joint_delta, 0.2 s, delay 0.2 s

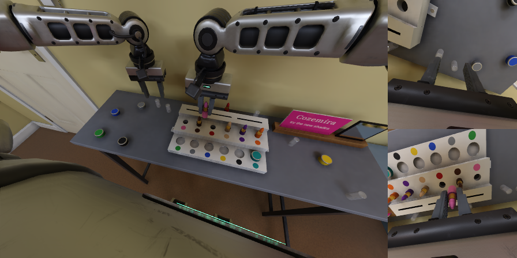R joints 101 1 -100 87 102 -81 80, 392 75 140, 0 0 -100, -8 100 0, 19. L joints 104 59 -111 104 -85 80 -121, 437 287 112, 0 -1 -100, -27 96 -1, 48. Torso joints 422. Base. Head 18 55. Camera 108 22 444, 54 18 -82, 31 -95 0

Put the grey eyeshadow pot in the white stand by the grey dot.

R449356470331486527476495 L484582493416484497367500 B500500500 E499499
